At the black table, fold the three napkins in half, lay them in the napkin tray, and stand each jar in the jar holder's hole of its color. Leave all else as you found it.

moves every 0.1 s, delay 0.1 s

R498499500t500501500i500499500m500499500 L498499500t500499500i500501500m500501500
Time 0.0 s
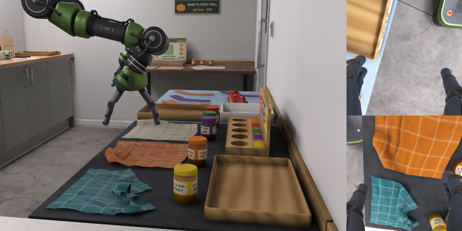C512 R471563532500600500599500511126t500425646i512574647m488574647e407478548 L448563726500600500401500489126t500575645i512426647m488426647e390479695

R499500503501498499500t500509500i500491500m500491500 L500499497499502499500t500491500i500509500m500509500
R501501508502495498500t500512500i500488500m500488500 L503500493498505497500t500488500i500512500m500512500
R504502517505489495500t500511499i500489499m500489499 L508502484496511494500t500489500i500511500m500511500
R506503528509481493500t500510499i500490499m500490499 L514504473493519491500t500489500i500511500m500511500
R507504540512473490500t500511500i500489500m500489500 L518504462491527488500t500489500i500511500m500511500
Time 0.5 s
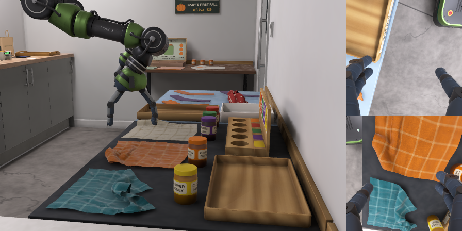C512 R472563535502600503598497517105t500438646i512560647m488560647e406480550 L449563724503600497400503495106t500562646i512439647m488439647e389481693

R507504550515466488500t500512500i500488500m500488500 L520504452489534486500t500489500i500511500m500511500
R505504556516461487500t500512500i500488500m500488500 L519503446489539484500t500489500i500511500m500511500
R501501558515458487500t500510500i500493500m500493500 L516501443489542484500t500497500i500502500m500502500
R497499557514457487500t500503500i500497500m500497500 L511499442489543484500t500485499i500512500m500512500
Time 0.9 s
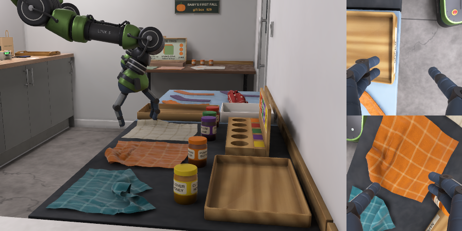C512 R475565550510597520586481548077t500452645i512547646m488547646e399486555 L456565710514598483406518528080t500549646i512452647m488452647e384486686

R492497556513456488500t500509500i500492500m500492500 L507497443490544485500t500500499i500501500m500501500
R488496553511456488500t500501500i500499500m500499500 L502496444492545486500t500486498i500512499m500512499
R484494550510455488500t500499500 L498494445493545487500t500503500i500499500m500499500
R480493547508455489500 L493493447495545488500
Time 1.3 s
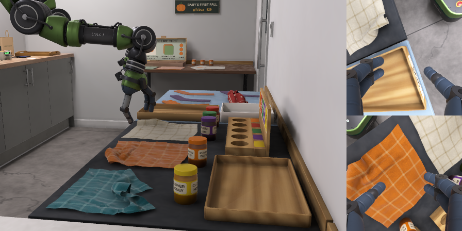C512 R473564568509592537553464577067t500458646i512542647m488542647e390492560 L458564692517593466432536564063t500540645i512460647m488460647e377492679

R477492544507454489500i500501500m500501500 L489492450496545488500i500496500m500496500
R474491541505454489500 L486491453498546488500t500502500
R472491537504454489500 L483490456499546489500
R471490533502454489500 L480490459501546489500
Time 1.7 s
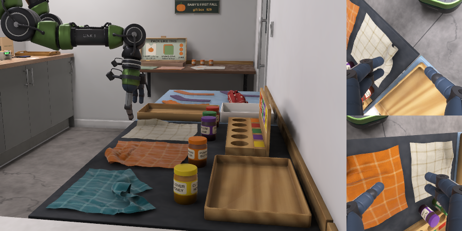C512 R466562581499589546508455589071t500455646i512544647m488544647e381496563 L455562677509589456473545585071t500545645i512456647m488456647e368497674

R470489529500454489500 L478489462502546490500
R470488525498454488500 L477489466504546489500
R469487522497454488500 L477487469505546489500
R469487518496454488500 L476486473507546489500
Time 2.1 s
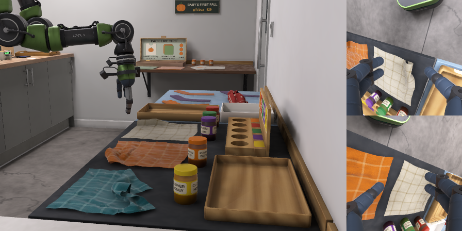C512 R458559590488590542460457581072t500455646i512544647m488544647e370500565 L449559665497590457521543588071t500545645i512456647m488456647e359500670

R470486515494455488500 L476485476509545489500
R472484512493455487500 L476484480510545489500
R474482510491456486500 L477483482512544489500
R476480507490456485500 L479481485513544489500
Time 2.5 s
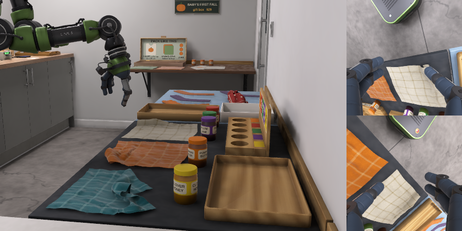C512 R449555595483594529422469555072t500455646i512544647m488544647e360503564 L442555658490594469564530570071t500545645i512456647m488456647e348503668

R478479505488457484500 L480479488515543488500
R480477503488459484500 L482477490515541488500
R483477502488463485500 L485477492515537488500
R487479500489470487500 L488479494513530490500
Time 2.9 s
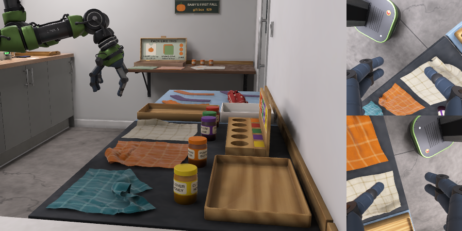C512 R443549596490599511402488517072t500455646i512544647m488544647e350504562 L436549655492599488592512538071t500545645i512456647m488456647e338504668

R491484500492478490500 L492484497510522492500
R495489500495486493500 L495489498506514495500
hold
hold
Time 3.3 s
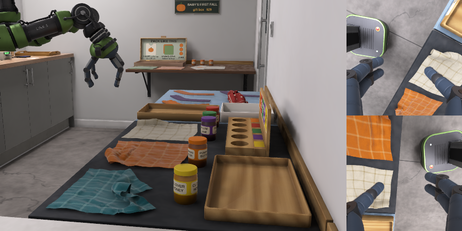C512 R440544596499600501400499494072t500455646i512544647m488544647e345504560 L434544654499600499599501516071t500545645i512456647m488456647e334504668

hold
hold
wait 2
L498499500
R498499499 L498499500
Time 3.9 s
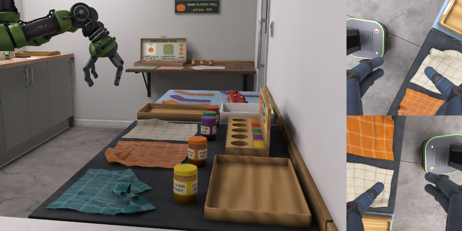C512 R440543596500600500400500492072t500455646i512544647m488544647e345504560 L434543654499600500599501514071t500545645i512456647m488456647e334504668

hold
L498499500
R498499500
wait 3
B501499499
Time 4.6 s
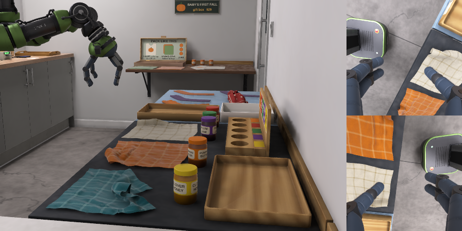C512 R440543596499600500400500492072t500455646i512544647m488544647e345504560 L433543654499600500599501514071t500545645i512456647m488456647e333504668

B507495494
B517488484
B529479473
B539471463
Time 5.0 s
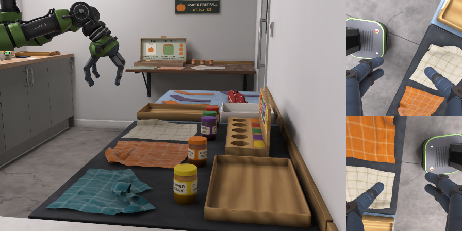C512 R444542589500600500400500496072t500455646i512544647m488544647e349504555 L440543647500600499599500510071t500545645i512456647m488456647e342504664

B546464456
B551461451
B552460450
B550462452
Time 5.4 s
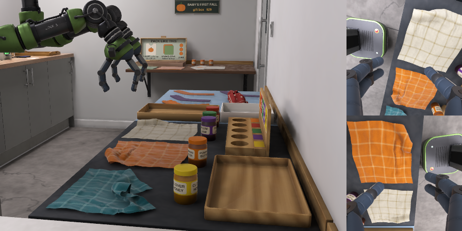C512 R463544557499600501400499510072t500455646i512544647m488544647e363504538 L467544615499600500600501497071t500545645i512456647m488456647e370504647

B544465457
B537471463
B528479472
B517488483
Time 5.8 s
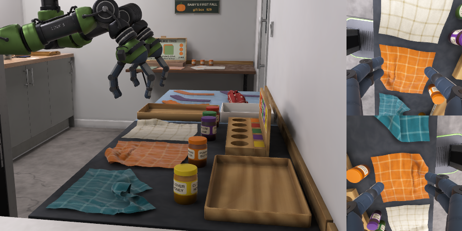C512 R473543530499600501402499520072t500455646i512544647m488544647e371504523 L483543588499600500599501486071t500545645i512456647m488456647e390504630

R498499504499500500500
hold
hold
R499499501
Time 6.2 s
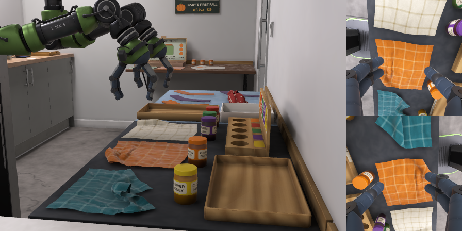C512 R473543529500600500402500521072t500455646i512544647m488544647e372504521 L483543587499600500599501485071t500545645i512456647m488456647e392504629

hold
hold
hold
hold
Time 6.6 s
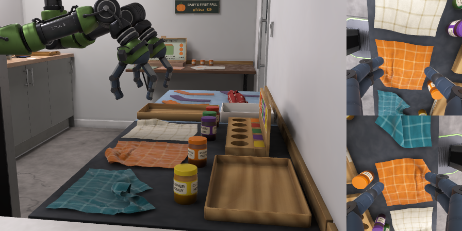C512 R474544528499600500402499521072t500455646i512544647m488544647e372504521 L484544586499600500599501485071t500545645i512456647m488456647e392504629

hold
hold
hold
hold
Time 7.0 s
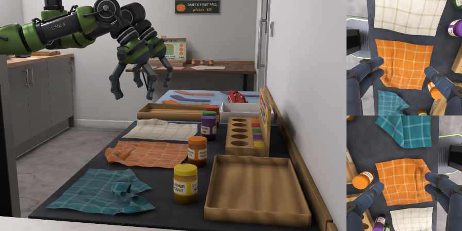C512 R473543529499600500402499521072t500455646i512544647m488544647e372504521 L484543586499600500599501485071t500545645i512456647m488456647e392504629

hold
hold
R499501500 L499501500
R498506501e500506500 L498506500e500506500
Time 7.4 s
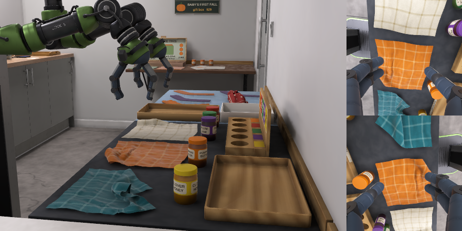C512 R473543528499600500402499521072t500455646i512544647m488544647e372504521 L484543586499600500599501485071t500545645i512456647m488456647e392504629

R498514501e500515500 L498514501e500515500
R499524500e500523500 L499524500e500523500
R499532500e500528500 L499532500e500528500
R500534500e500529500 L500534500e500529500
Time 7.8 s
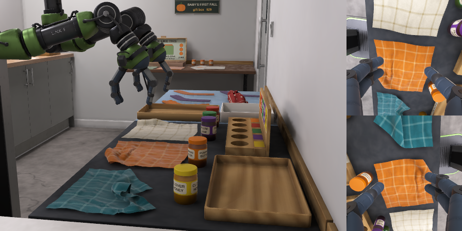C512 R473549529499600500402499521072t500455646i512544647m488544647e372510521 L484549586499600500599501485071t500545645i512456647m488456647e392509629

R499533500e500529500 L499533500e500529500
R499529500e500529500 L499530501e500529500
R498527500e500529500 L498528501e500529500
R499526500e501529500 L499526500e501529500
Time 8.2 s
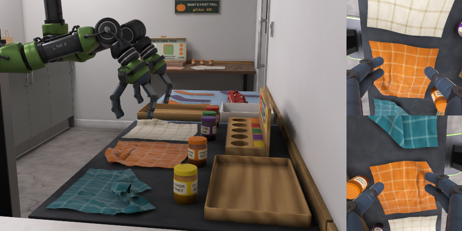C512 R473559528499600500402499521072t500455646i512544647m488544647e372518521 L484559586499600500599501485071t500545645i512456647m488456647e392518629

R499522500e502529500 L499521500e502529499
Re502521500 Le502521499
L499506500
hold
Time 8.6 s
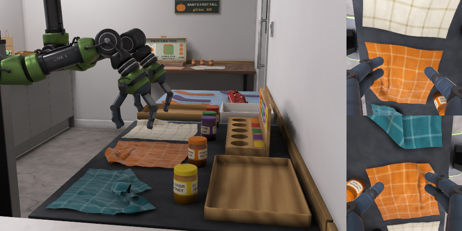C512 R473565528499600500402499521072t500455646i512544647m488544647e372526521 L484565586499600500599501485071t500545645i512456647m488456647e392526629

hold
hold
hold
hold
R500505502 L499505499
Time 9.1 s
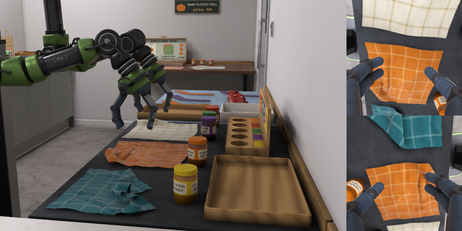C512 R473565528499600500402499521072t500455646i512544647m488544647e372526521 L484565586499600500599501485071t500545645i512456647m488456647e392526629

R500511504500499500500 L499511498
R500523507 L498523495500501500500
R501534509500498500500 L498534493
R501546512500498500500 L497546491500502500500
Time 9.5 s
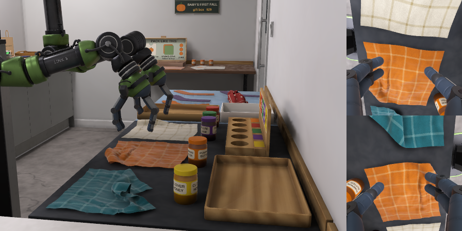C512 R474569530499600500402499521072t500455646i512544647m488544647e372526521 L484569585499600500599501485071t500545645i512456647m488456647e392526629

R502552513500497500500 L498552490500502500500
R501551511 L497551491
R501546509500498500500 L498546493
R500536505 L498536496500501500500
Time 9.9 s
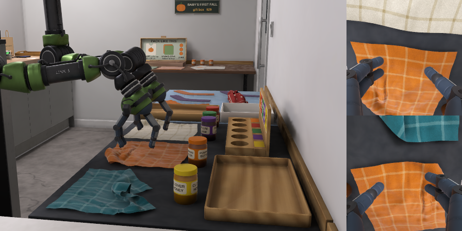C512 R474584533499600500402499518072t500455646i512544647m488544647e373526522 L483584582498600500599502483071t500545645i512456647m488456647e392526629

R499527503 L499527498
R499517501 L499517499
R499510501 L499510500
hold
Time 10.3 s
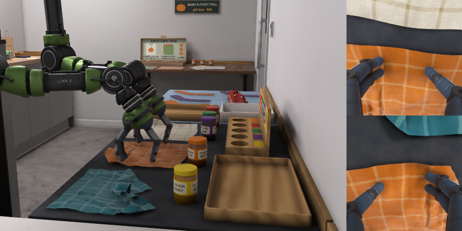C512 R475592534499600500402499517072t500455646i512544647m488544647e373526522 L483592582498600500598502482071t500545645i512456647m488456647e393526628

hold
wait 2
R499500500
R499501500 L499501500
R499502500 L499502500
